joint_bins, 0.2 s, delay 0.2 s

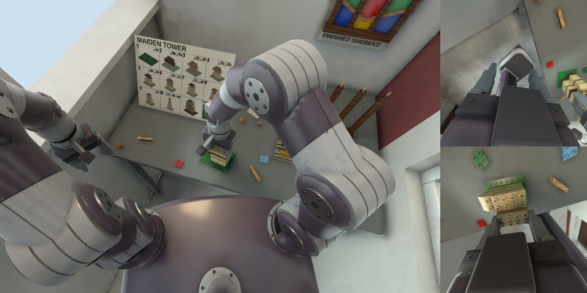R joints -31 10 43 101 0 27 60, 342 -21 128, 0 0 -100, -49 -87 0, 62. L joints 35 -6 29 119 0 39 -1, 283 345 228, 0 0 -100, 57 -82 0, 71. Torso joints 688. Base. Camera 6 -2 784, 47 -3 -88, -6 -100 0

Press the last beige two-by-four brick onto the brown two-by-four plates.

128 130 129 127 128 127 128 143 128 128 128 128 128 128 128 193 128 128 128 128
